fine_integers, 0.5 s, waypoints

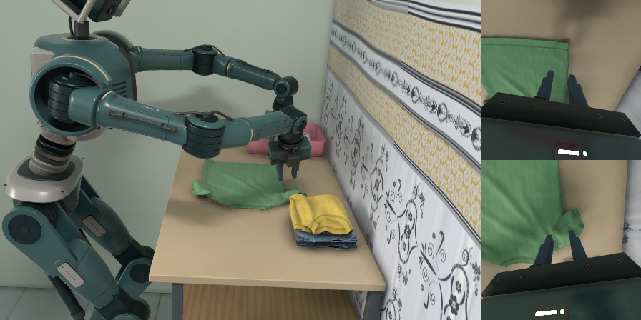R 589 -26 81, 8 41 -91, 98 14 15, 31. L 587 180 79, -5 2 -100, 98 -21 -5, 28. Base. Camera 340 -1358 646, 8 93 -37, 100 -6 6
58899,-2601,8076,-18578,-22013,-5550,3080,58707,18048,7870,-24150,-19413,426,2834,0,0,0

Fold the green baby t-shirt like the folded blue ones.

63862,-1689,5399,-20200,-19608,-5813,3080,58877,21014,5165,-22358,-21413,649,2834,0,-4,0
